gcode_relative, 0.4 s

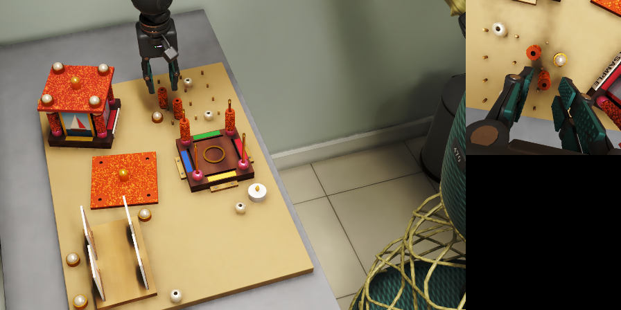R 735 -368 107, 0 0 -100, 100 9 0, 38. Camera 691 693 1077, -7 -64 -76, -99 11 0

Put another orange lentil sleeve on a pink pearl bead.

G91 G1 X2.3 Y0.0 Z-38.9
